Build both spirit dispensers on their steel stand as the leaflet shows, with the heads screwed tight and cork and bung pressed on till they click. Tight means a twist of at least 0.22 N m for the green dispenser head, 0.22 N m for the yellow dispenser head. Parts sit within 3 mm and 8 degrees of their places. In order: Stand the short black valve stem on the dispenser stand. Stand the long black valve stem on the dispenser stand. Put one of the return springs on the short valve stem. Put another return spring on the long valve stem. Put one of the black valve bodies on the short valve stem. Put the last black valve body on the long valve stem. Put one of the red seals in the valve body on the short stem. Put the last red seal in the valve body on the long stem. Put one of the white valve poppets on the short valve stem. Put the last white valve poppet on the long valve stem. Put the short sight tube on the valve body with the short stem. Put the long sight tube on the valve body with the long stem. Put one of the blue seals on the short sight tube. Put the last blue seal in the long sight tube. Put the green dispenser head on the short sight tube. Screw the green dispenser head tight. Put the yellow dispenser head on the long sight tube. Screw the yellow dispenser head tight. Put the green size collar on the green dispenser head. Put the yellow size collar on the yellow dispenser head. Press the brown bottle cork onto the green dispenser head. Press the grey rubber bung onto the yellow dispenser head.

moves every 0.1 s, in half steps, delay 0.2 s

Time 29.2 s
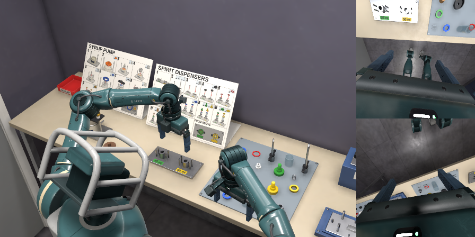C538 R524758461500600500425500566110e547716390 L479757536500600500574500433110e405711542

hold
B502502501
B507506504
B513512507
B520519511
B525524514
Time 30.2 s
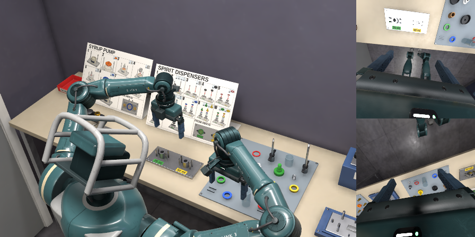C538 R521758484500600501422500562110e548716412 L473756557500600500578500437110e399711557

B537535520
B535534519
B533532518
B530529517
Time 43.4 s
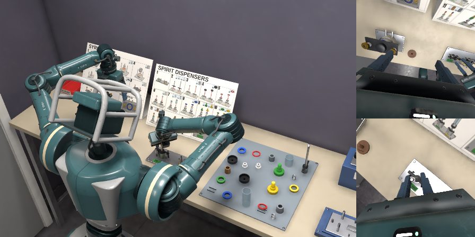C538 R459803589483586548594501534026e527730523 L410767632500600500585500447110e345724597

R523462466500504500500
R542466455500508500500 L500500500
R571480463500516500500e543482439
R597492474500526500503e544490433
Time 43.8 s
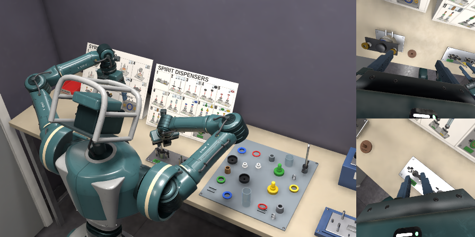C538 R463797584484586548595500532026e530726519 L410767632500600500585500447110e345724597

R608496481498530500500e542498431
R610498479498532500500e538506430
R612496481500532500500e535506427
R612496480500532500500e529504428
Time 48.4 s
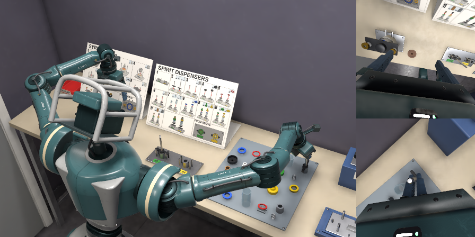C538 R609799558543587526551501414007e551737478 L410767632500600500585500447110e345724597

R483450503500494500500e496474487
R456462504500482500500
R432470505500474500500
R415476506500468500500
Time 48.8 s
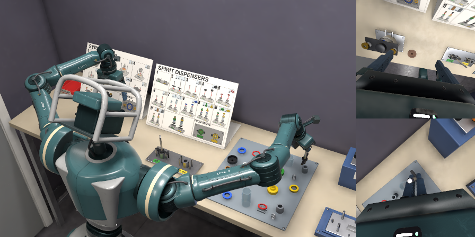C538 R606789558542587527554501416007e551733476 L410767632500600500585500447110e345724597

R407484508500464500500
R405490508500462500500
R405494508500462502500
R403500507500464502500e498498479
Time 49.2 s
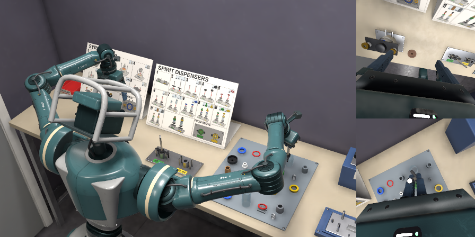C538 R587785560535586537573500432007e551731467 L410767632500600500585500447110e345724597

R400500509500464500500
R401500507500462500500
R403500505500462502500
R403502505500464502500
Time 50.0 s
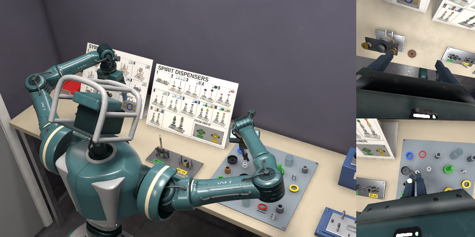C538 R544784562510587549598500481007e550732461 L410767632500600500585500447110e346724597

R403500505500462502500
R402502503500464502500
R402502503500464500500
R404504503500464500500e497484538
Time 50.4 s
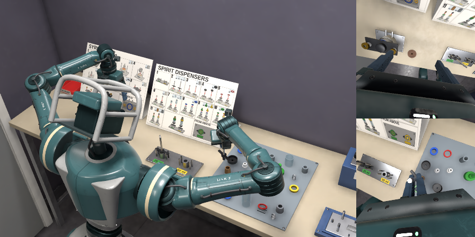C538 R523784563495587550600500509007e550730464 L410767632499600500585500447110e345724597

R404508503500464500500
R406510502500464502500
R418510500500468502500
R441508500502476500500
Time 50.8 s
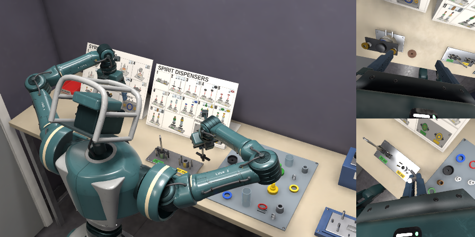C538 R501786564483587547593499536007e549727473 L410767632499600500585500447110e345724597

R465506501502486500500
R485502501
R498500500
hold
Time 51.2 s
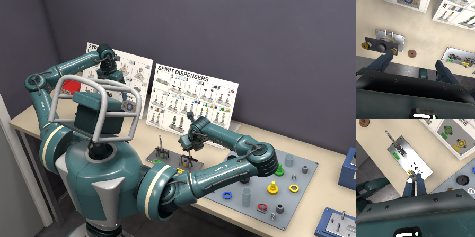C538 R490787564475586544587499550007e549727481 L410767632500600500585500447110e345724597

hold
hold
R493502515
R486504530498500500500
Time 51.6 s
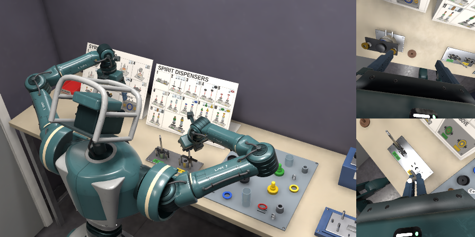C538 R490787564475586544587500550007e549727481 L410767632500600500585500447110e345724597

R478508540e483488554
R477512542
R486520530
R494528511
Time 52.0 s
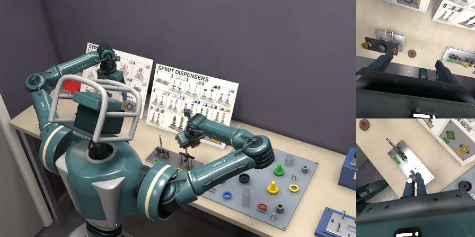C538 R486789571475587543587500550007e547726488 L410767632500600500585500447110e345724597

R498532502
R500530500
R500526500
R500524500
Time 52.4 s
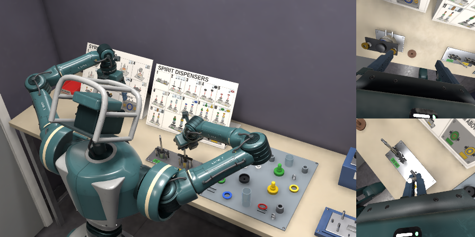C538 R485795574475587543587500550007e545727494 L410767632500600500585500447110e345724597

R500514500
hold
hold
R500502500500500500519
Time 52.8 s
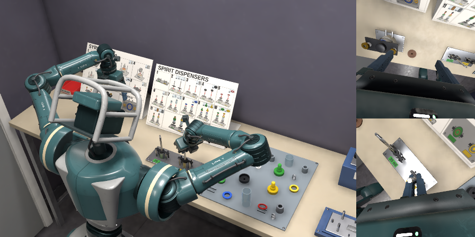C538 R485799574475587543587500550007e546730495 L410767632500600500585500447110e345724597

hold
hold
hold
hold
hold
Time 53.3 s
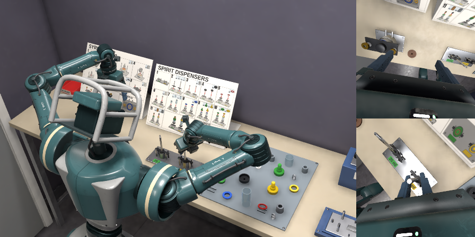C538 R485799574475587543587500550026e546730495 L410767632500600500585500447110e345724597

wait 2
R503486495
R509474485
R523468466500502500500e512484451
R539468449500506500500e517488426
R555486438500514500500e520504408
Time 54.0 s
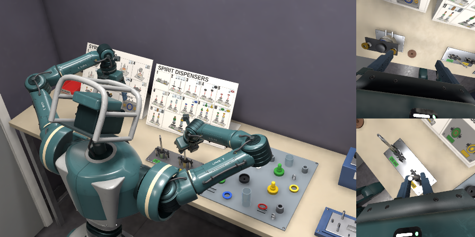C538 R486796572475587543587500550026e546729493 L410767632500600500585500447110e345724597

R568504434498520500503e520520398
R574510433498524500500e513528393
R576508434500526500500e504532389
R576502434500526500500
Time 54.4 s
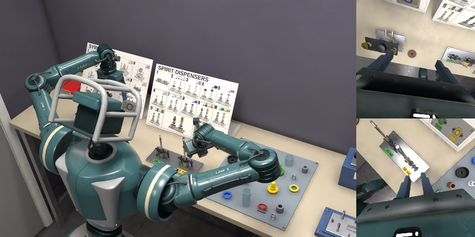C538 R497793559480587546591500541029e550729473 L410767632500600500585500447110e345724597

R576500434498526500500
R576502434498526500500
R577502432500526500503
R579500432500526500500
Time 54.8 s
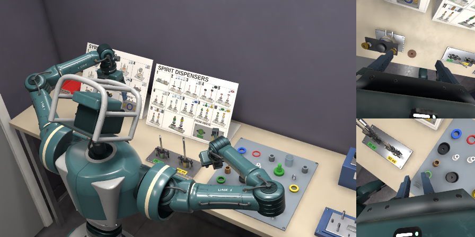C538 R514793545489587549598500522029e549738448 L410767632500600500585500447110e345724597

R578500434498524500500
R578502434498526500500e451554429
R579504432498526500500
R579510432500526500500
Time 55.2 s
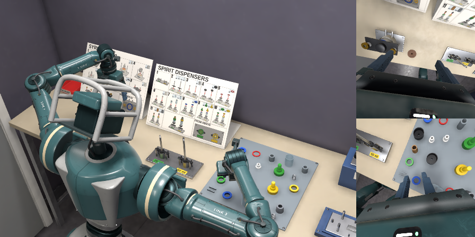C538 R531794529498586550600500503032e540750427 L410767632500600500585500447110e345724597

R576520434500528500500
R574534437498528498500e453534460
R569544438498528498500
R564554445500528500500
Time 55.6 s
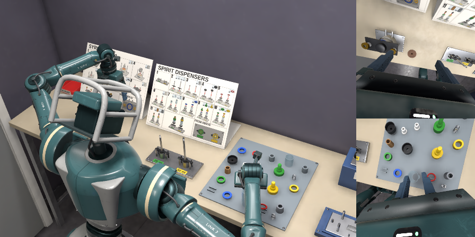C538 R548796514508586550598501483032e528759414 L410767632500600500585500447110e345724597

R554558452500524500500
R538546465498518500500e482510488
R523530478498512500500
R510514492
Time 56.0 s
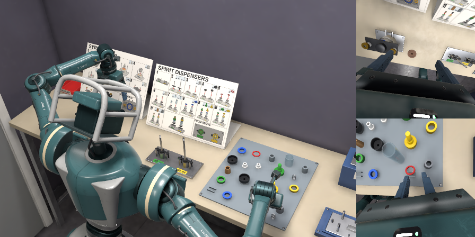C538 R562807502518586547593501463032e520764408 L410767632500600500585500447110e345724597

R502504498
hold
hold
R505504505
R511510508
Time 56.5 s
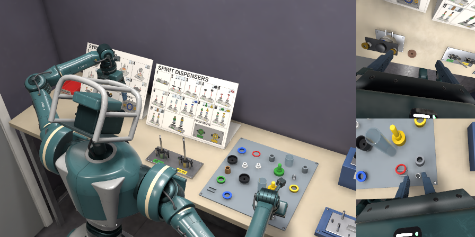C538 R565811499520587545591500458032e519765408 L410767632500600500585500447110e345724597

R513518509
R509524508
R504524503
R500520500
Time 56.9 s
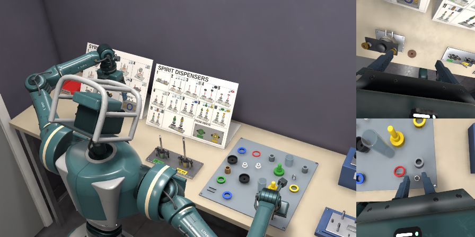C538 R567813501520587545591500459032e521764409 L410767632500600500585500447110e345724597

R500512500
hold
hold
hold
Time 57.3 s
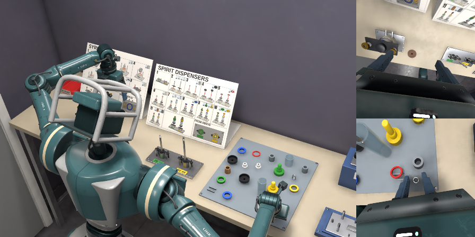C538 R567818501521587545591500458032e522763409 L410767632500600500585500447110e345724597

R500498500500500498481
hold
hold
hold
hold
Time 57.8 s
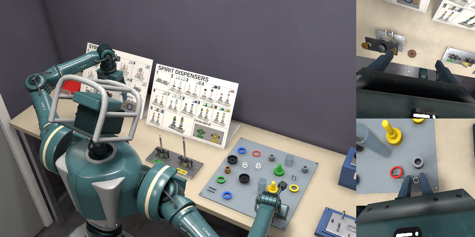C538 R567817501521587545591499458018e522763409 L410767632500600500585500447110e345724597

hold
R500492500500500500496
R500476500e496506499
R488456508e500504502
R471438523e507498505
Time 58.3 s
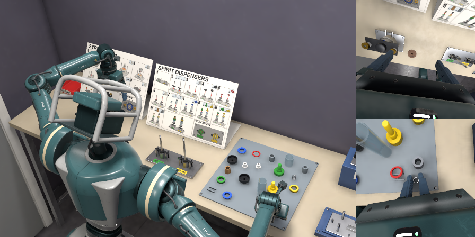C538 R568817501521586545591499458016e522763409 L410767632500600500585500447110e345724597

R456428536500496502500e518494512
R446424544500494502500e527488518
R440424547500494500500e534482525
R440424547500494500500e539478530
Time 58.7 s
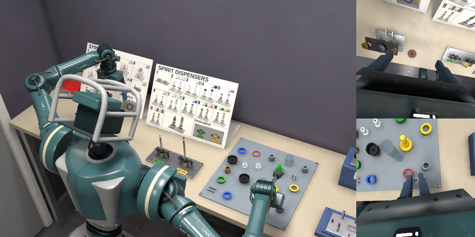C538 R562804506521587546591500459016e523763410 L410767632500600500585500447110e345724597

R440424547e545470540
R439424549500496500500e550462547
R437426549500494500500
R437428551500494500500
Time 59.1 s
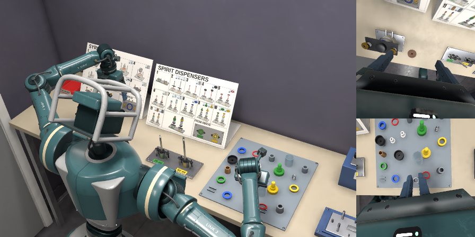C538 R548787516519587546593500463016e532758418 L410766632500600500585500447110e345724597

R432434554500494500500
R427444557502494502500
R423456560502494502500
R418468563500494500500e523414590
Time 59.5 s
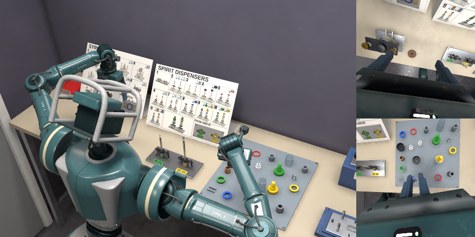C538 R534772527517587547594499467016e542745431 L410767632499600500585500447110e346724597

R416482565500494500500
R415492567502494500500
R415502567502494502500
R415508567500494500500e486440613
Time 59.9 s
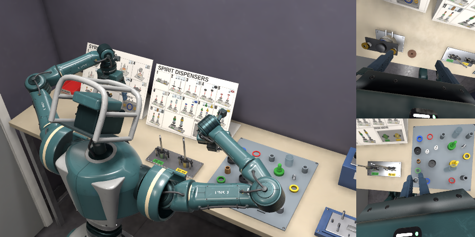C538 R516764541515587548596499471016e548727452 L410767632499600500585500447110e345724597

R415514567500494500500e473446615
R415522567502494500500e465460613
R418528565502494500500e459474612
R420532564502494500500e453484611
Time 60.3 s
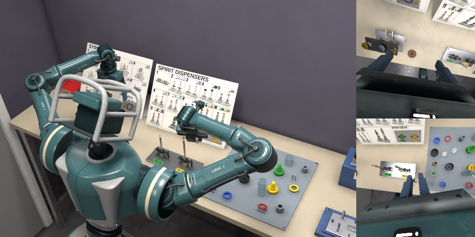C538 R497766556513587548597499475016e544714477 L410767632499600500585500447110e345724597

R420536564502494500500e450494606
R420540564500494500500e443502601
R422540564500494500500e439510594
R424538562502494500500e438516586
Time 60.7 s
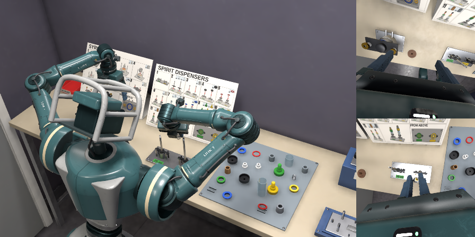C538 R479773570511587549598499478016e534710502 L410766632500600500585500447110e345724597

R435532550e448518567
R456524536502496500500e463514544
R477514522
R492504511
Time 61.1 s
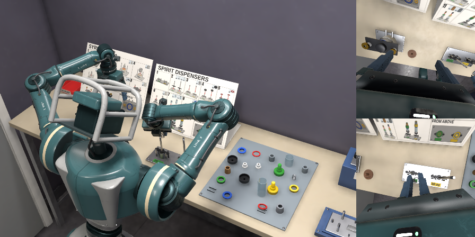C538 R462781582509587549598499482016e521712521 L410767632500600500585500447110e345724597

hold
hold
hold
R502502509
